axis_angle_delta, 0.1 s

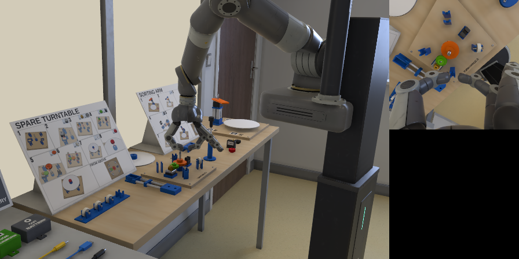R 437 182 911, 1 1 -100, -64 -77 -1, 15, tips 0 -20 158, 30 117 163, 0 18 160, -30 124 157. Base. Camera -430 1189 1356, 61 -75 -27, -77 -64 3

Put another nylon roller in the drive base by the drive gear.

position: 0.4 6.0 -0.2; rotation: 0.00 0.00 -1.00 5.5; gripper: 1.6; thumb: 0.0 0.0 0.0; index: 0.0 0.8 -0.7; middle: 0.0 0.0 0.0; ring: 0.0 0.0 0.0
base: 0.0 0.0 0.0
